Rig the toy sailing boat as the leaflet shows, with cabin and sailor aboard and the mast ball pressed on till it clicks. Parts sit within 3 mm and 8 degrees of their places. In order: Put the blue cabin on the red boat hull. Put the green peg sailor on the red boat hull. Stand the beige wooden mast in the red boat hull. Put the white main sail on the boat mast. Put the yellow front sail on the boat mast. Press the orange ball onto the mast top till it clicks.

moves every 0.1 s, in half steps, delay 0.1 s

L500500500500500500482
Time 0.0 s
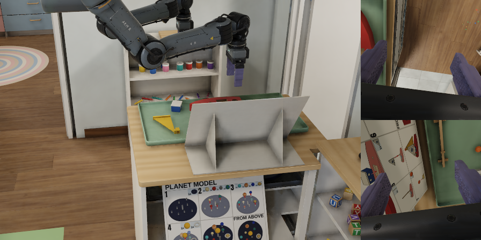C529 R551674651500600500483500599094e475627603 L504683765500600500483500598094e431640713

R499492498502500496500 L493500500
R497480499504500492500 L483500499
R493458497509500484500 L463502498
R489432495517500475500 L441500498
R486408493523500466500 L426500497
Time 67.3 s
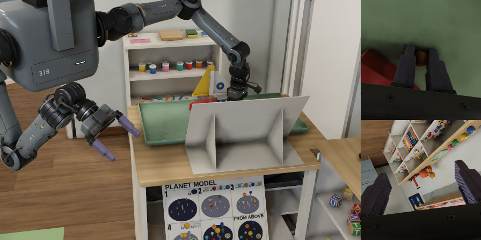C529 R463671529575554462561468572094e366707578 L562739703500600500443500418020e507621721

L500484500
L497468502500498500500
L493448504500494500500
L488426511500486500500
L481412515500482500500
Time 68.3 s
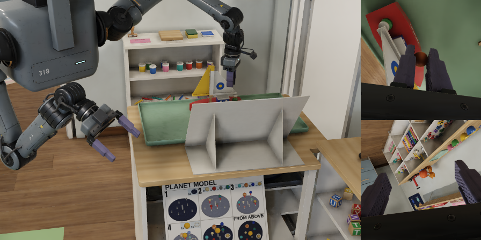C529 R463671529575554462561468572094e366707578 L553699709501600500469500405020e490596731

L467404522499474503500
L455416530498474501500
L445432536500474500500e431470522
L443456538501478502500e434478520
L450474533498482501500
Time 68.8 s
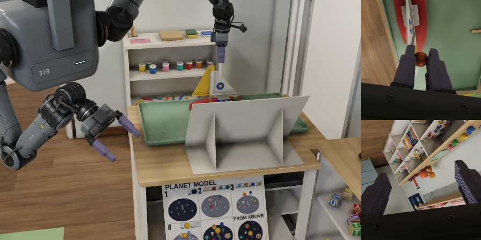C529 R463672529575555462561468572094e366707578 L541678718500600500492500400020e472586736

L467490522498488501500
L482500512
L492504506
hold
hold
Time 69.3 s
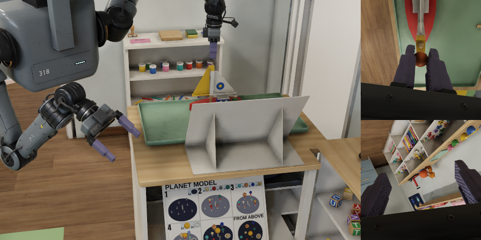C529 R463671529575554462561468572094e366707578 L536677721500600500497500400020e467585738

L502500499500498500500
hold
L500500500
L500502500
L500504500
L502508499
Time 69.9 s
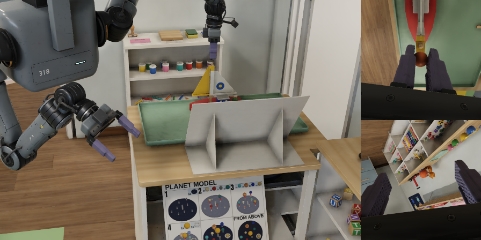C529 R463671529575554462561468572094e366707578 L536678721500600500498500400020e467585738

L503514501
L503518501
L503518501
L503516501
L502514499
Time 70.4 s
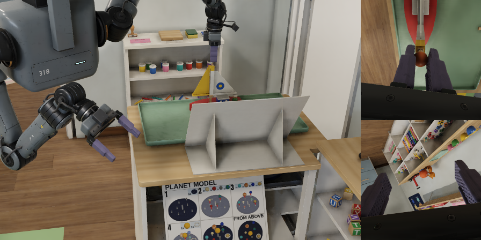C529 R463671529575554462561468572094e366707578 L536682721500600500498500400020e469587738

L500512500
L497510499
L497508499
L499508498
L499508498
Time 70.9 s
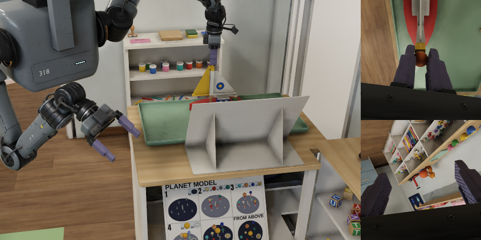C529 R463671529575554462561468572094e366707578 L536685721500600500498500400020e469588739

L498506501
hold
hold
hold
L497504499
L497502499
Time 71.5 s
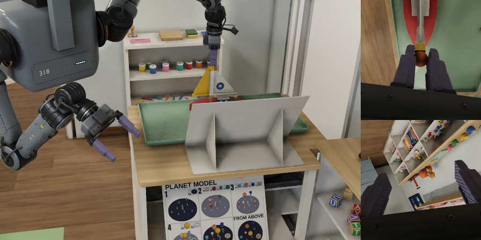C529 R463671529575554462561468572094e366707578 L536685721500600499498499400020e469588739

L498498501
L500496500
L500494500
L501494502
hold
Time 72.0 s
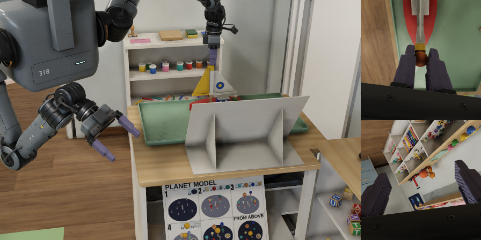C529 R463671529575554462561468572094e366707578 L536684721500600499498499400020e469587739

L500498500
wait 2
L500500500502500499500
L500502500502500496500
L500504500501500494500
L499504503501500494500
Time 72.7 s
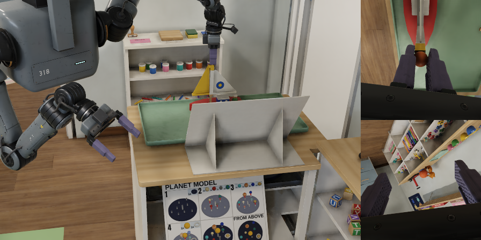C529 R463671529575554462561468572094e366707578 L536684721502600500498500400020e468587739

L499504503501500494500
L501502502501500494500
hold
hold
L500500500500500500526
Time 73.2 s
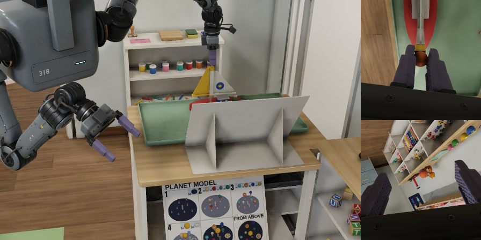C529 R463671529575554462561468572094e366707578 L536685721505600500498500400020e466587740

hold
hold
hold
hold
hold
hold
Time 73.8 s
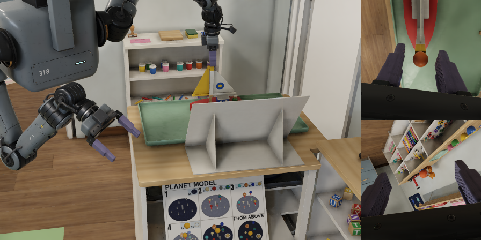C529 R463671529575554462561468572094e366707578 L536685721505600500498500400046e466588740

L500494500
L499486498
L496476498
L489468495
L478462488
L465460480e465488502
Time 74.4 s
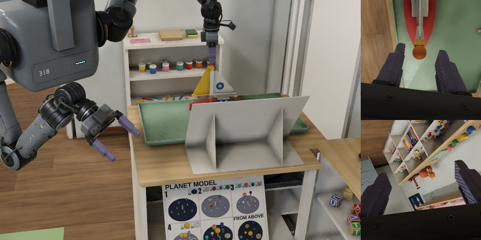C529 R463671529575554462561468572094e366707578 L534679720505600500498500400046e462584739

L452462472e456490505
L442466467
L442472467
L452476472
L468482481e474506505
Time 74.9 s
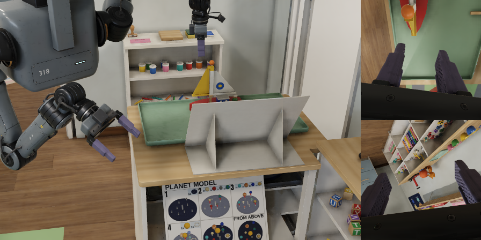C529 R463671529575554462561468572094e366707578 L520669712506600501498501400046e449581740

L478490488e487516509
Le496512508
hold
hold
L500500500
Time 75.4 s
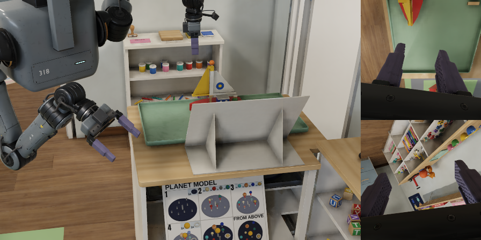C529 R463671529575554462561468572094e366707578 L516667710505600500498500400046e447584741

hold
hold
hold
hold
hold
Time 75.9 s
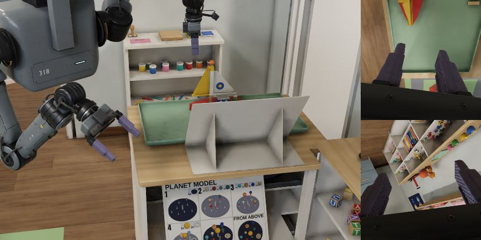C529 R463671529575554462561468572094e366707578 L516667710505600500498500400046e447583741

hold
hold
hold
hold
hold
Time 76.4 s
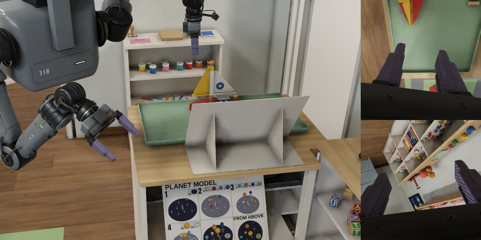C529 R463671529575554462561468572094e366707578 L516667710505600500498500400046e447583741

done
